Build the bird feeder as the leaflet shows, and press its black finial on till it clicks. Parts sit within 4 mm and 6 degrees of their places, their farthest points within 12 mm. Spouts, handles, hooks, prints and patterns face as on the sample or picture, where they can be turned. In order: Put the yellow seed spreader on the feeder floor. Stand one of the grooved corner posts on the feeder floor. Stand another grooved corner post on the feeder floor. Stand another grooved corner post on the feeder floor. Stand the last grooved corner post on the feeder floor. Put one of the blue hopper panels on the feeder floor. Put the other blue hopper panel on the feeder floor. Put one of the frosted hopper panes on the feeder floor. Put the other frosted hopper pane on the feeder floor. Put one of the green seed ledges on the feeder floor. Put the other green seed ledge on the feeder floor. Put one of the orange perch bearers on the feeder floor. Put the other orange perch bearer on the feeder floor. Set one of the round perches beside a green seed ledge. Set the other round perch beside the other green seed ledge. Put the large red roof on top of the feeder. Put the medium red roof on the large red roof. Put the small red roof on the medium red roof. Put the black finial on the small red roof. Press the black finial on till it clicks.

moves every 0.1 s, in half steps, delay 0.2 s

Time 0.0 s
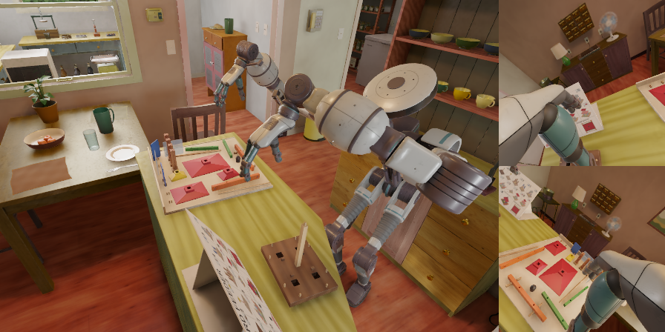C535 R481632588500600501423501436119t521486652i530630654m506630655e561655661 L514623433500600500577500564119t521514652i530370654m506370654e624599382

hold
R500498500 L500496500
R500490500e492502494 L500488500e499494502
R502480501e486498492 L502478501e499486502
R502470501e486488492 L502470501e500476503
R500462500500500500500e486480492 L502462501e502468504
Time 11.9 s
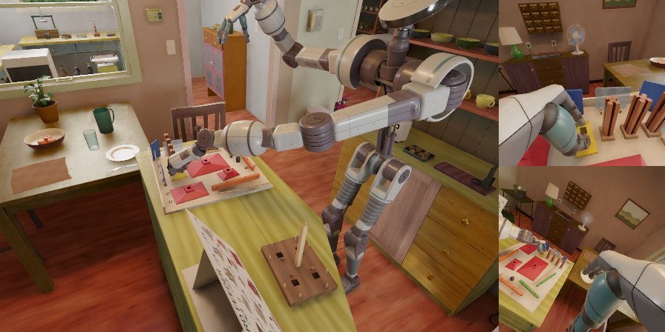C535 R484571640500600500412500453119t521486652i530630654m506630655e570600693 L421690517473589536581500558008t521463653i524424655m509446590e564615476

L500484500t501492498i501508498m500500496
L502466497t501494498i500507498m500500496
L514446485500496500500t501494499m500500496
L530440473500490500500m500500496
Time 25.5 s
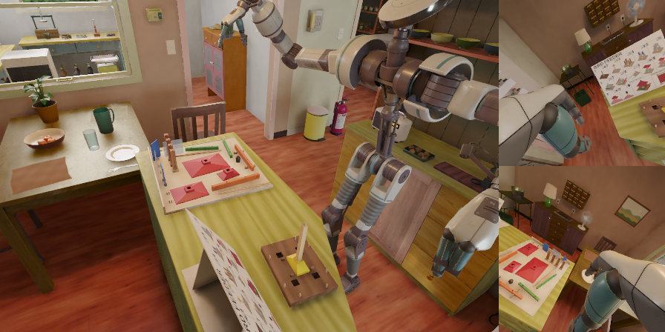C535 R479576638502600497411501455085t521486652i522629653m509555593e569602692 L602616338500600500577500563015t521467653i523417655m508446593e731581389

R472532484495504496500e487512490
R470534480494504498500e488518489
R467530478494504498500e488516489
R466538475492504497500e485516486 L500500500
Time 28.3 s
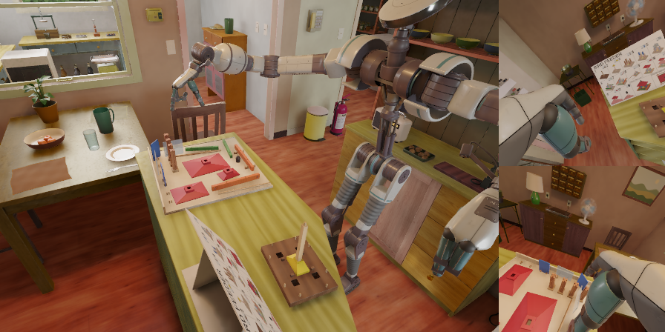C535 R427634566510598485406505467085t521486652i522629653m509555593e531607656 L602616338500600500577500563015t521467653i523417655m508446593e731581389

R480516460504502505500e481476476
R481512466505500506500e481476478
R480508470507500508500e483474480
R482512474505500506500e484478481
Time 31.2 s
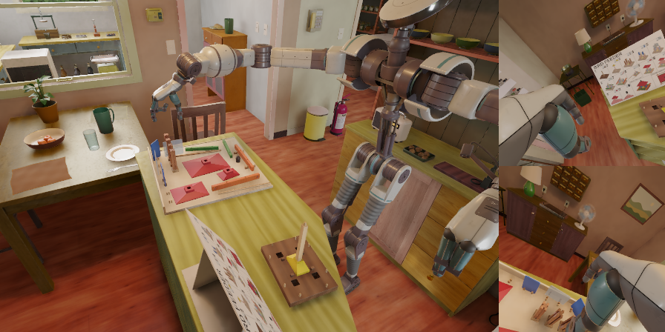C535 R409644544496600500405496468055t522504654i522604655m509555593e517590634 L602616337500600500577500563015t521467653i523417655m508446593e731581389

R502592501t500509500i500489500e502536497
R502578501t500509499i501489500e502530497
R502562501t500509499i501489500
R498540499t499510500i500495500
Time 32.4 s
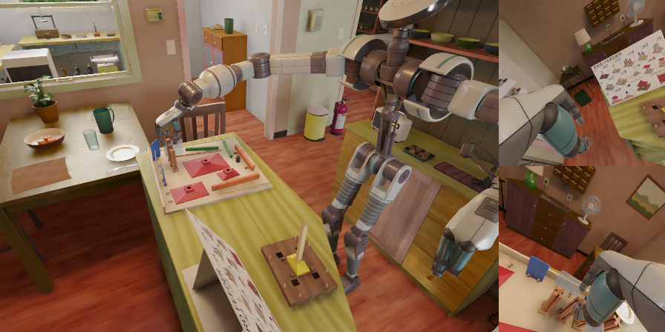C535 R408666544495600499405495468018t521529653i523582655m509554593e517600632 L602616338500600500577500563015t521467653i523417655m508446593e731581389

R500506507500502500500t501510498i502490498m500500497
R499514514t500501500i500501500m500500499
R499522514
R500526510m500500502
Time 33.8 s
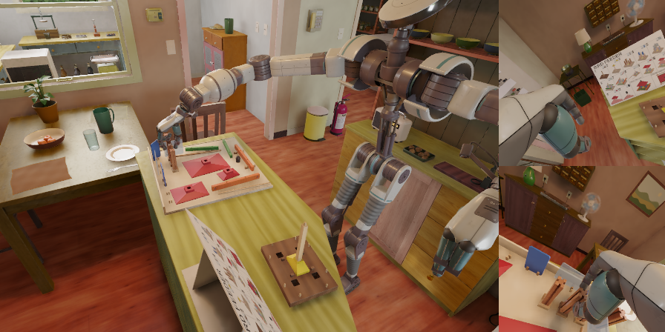C535 R408674547495600499405495469015t522533653i523583655m509554593e518603633 L602616338500600500577500563015t521467653i523417655m508446593e731581389

Ri501495500
Rt500505500i501495500
Rt500504500i501495500
Rt500502500i500498500
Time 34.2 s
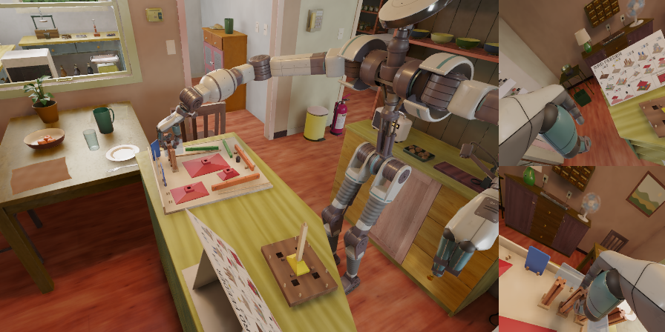C535 R408674547495600499405495469006t522539654i524578655m509554593e518603633 L602616338500600500577500563015t521467653i523417655m508446593e731581389

Rt501508498i501492498m500500498
Rt501517494i502483494m500499496
Rt502525490i504476490
Rt502524491m500500496
R500492500t503525491i504476491m500500496
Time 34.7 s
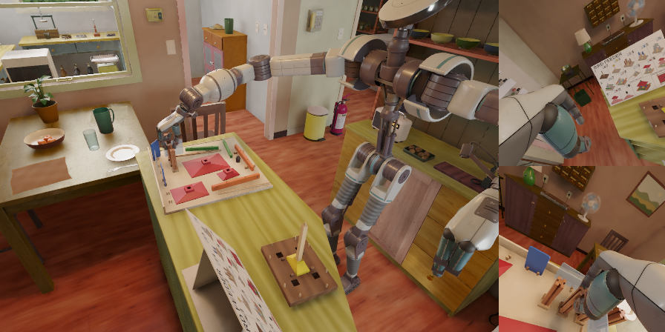C535 R408674547495600499405495469003t522541653i524576655m509554590e518603633 L602616338500600500577500563015t521467653i523417655m508446593e731581389

R500476500m500500496
R500456500m500500496
R501436498e498470506
R500418500m500500496e497462508
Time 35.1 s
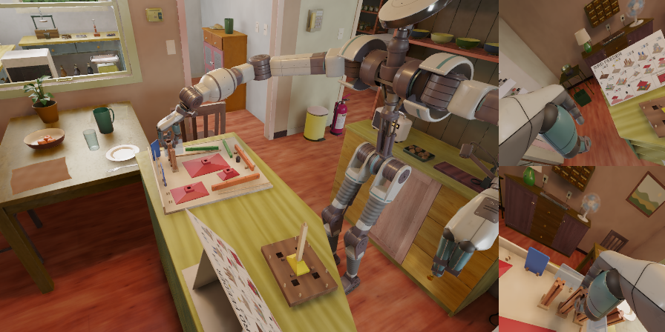C535 R408669547495600499405495469003t521541653i524575654m509554585e518601634 L602616338500600500577500563015t521467653i523417655m508446593e731581389

R500400500e497460508
R509400494m500500496e498464506
R522402477e498464503
R543430459m500501498e498474499
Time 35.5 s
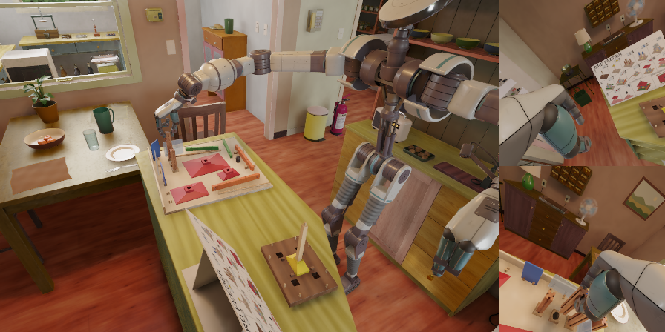C535 R409652547495600499405495469003t521541653i524575654m509554582e518593636 L602616338500600500577500563015t521467653i523417655m508446593e731581389

R563472439e496490495
R575498426500502500500e496498489
R579514424e494506485
R577508423e493504480
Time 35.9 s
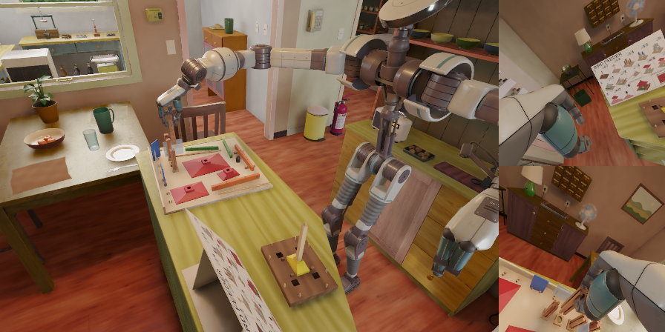C535 R419640536495600499405495469003t521541653i524575654m509555579e517590635 L602616338500600500577500563015t521467653i523417655m508446593e731581389

R579512424501500498500e490506473
R579510424m500501499e488506469
R580512425e489508464
R580512422e488508459
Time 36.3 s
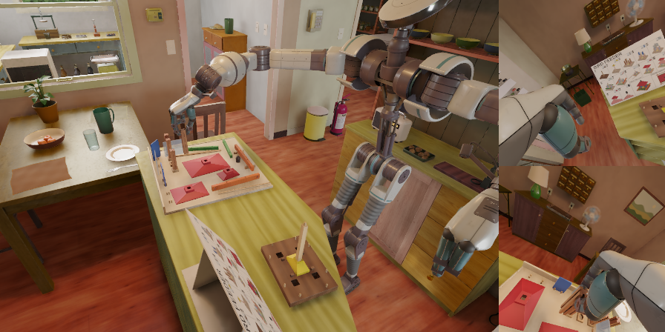C535 R436642519495600499405495470003t521541653i524575654m509555579e515591630 L602616338500600500577500563015t521467653i523417655m508446593e731581389

R577508423e487506453
R580516425501502498500e485510449
R579512424e486510445
R579510424e487510440
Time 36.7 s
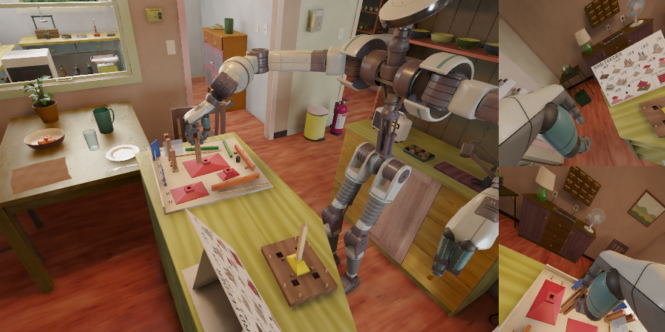C535 R453645503495600499405495471004t521541653i524575654m509556578e513593621 L602616338500600500577500563015t521467653i523417655m508446593e731581389

R579510424e489508437
R582514424e490510433
R579510424e491510428
R579512424e493512425
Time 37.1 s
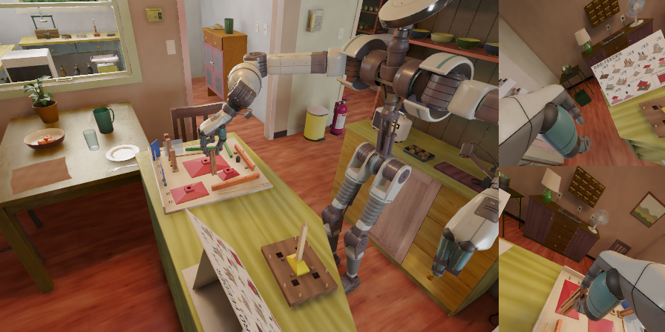C535 R470647486495600500404495471004t521541653i524575654m509556578e510595607 L602616338500600500577500563015t521467653i523417655m508446593e731581389

R579512424e497512420
R579510424500502500500e499510417
R579512424e503512415
R579512424e506512412
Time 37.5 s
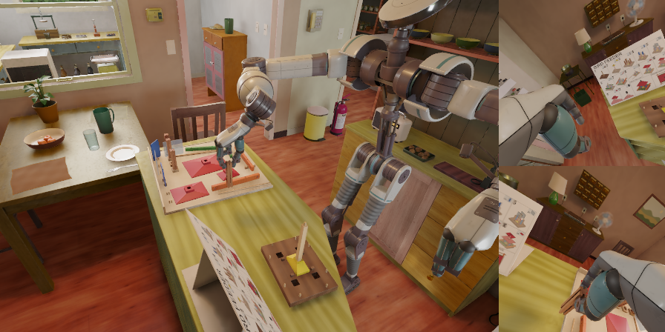C535 R489650467495600500404495472004t521541653i524575654m509556578e509598590 L602616338500600500577500563015t521467653i523417655m508446593e731581389

R579508424e508510412
R579512424e514512411
R579512424e518512409
R579510424e522510407
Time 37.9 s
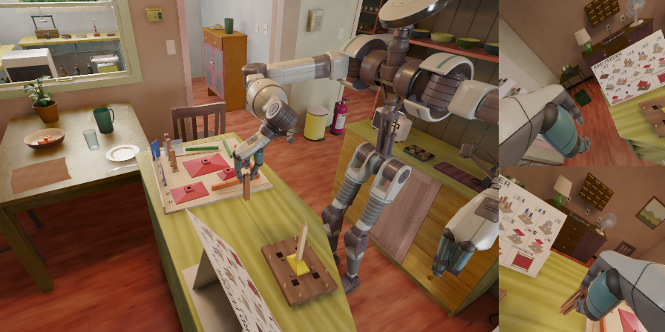C535 R504652452495600500404495472004t521541653i524575654m509556578e511600571 L602616338500600500577500563015t521467653i523417655m508446593e731581389

R580514425e526514407
R579510424500502500500e532512407
R579508424t504525491e536510407
R580512425e540510410
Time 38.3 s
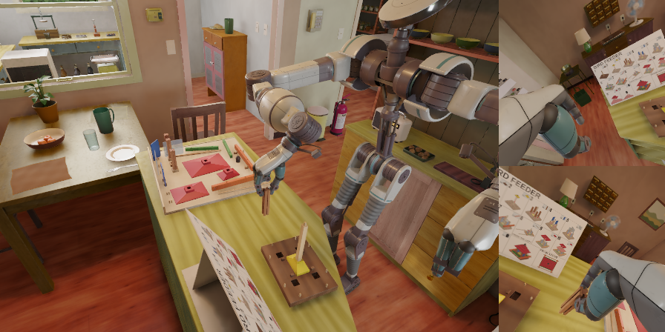C535 R524655433495600500404495473004t521541653i524575654m509556578e517603550 L602616338500600500577500563015t521467653i523417655m508446593e731581389

R580512425e544510411
R571520431e547514420
R558538446e541522438
R538550466e530526463
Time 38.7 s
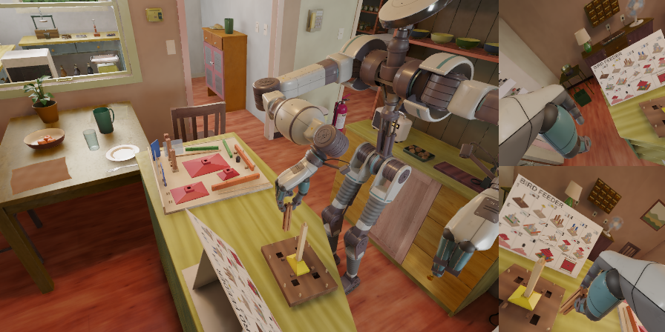C535 R540658417495600500404495473004t521541653i524575654m509556578e526605531 L602616337500600500577500563015t521467653i523417655m508446593e731581389

R516548485e516526485
R502530497497500500500e506516499
R498516503
hold
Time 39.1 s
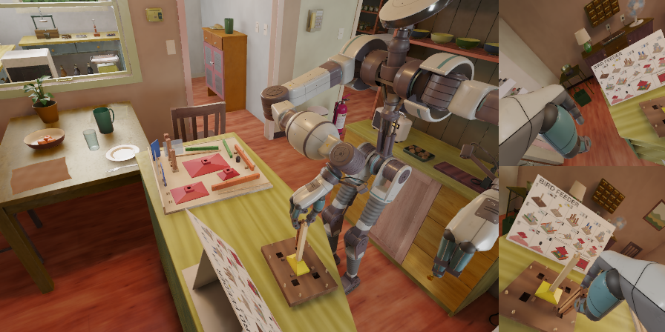C535 R545667412494600500404494473004t521541653i524575654m509556578e531610526 L602616337500600500577500563015t521467653i523417655m508446593e731581389

hold
hold
Rt504525491m499496501
hold
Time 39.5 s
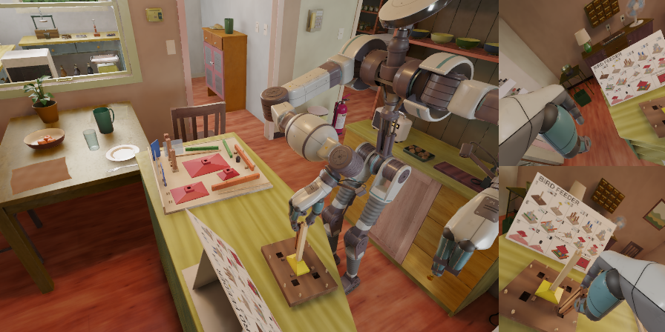C535 R545668412494600499404494473004t521541653i524575654m509556578e530610526 L602616338500600500577500563015t521467653i523417655m508446593e731581389

Rm499496501
Rm499497501
hold
hold
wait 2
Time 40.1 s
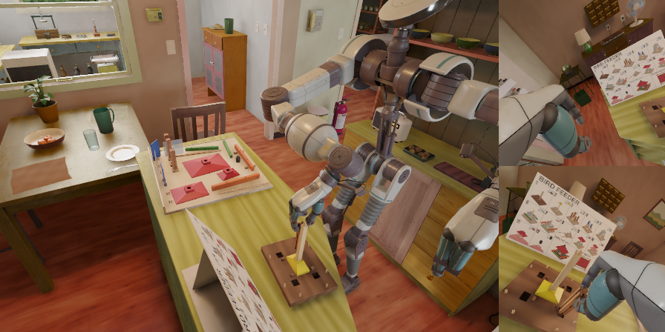C535 R545668412494600499404494473001t521541653i524575654m507550580e530610526 L602616338500600500577500563015t521467653i523417655m508446593e731581389

hold
R502502501500502500500
R508504503499504502500
R509506504498504503500
R508508503
R503510502500502503500
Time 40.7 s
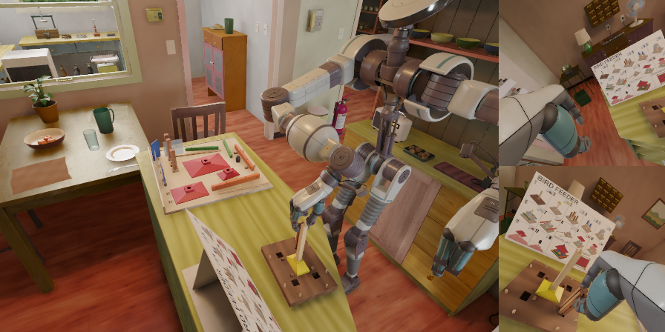C535 R546669413493600498403493476001t521541653i524575654m507550580e531611526 L602616338500600500577500563015t521467653i523417655m508446593e731581389

R502510501
R500510500
R500508500
R500506500
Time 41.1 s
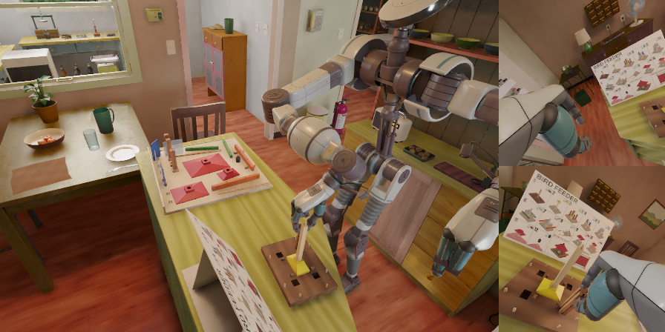C535 R547671413492600499403492476001t521541653i524575654m507550580e532612526 L602616338500600500577500563015t521467653i523417655m508446593e731581389

hold
hold
R500510500
R500516500
R500522500
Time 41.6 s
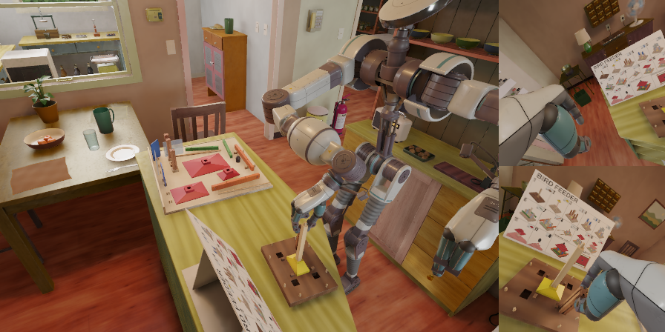C535 R547671413492600498403492476001t521541653i524575654m507550580e532613526 L602616338500600500577500563015t521467653i523417655m508446593e731581389

R500528500
R500530500
R500526500
R500524500
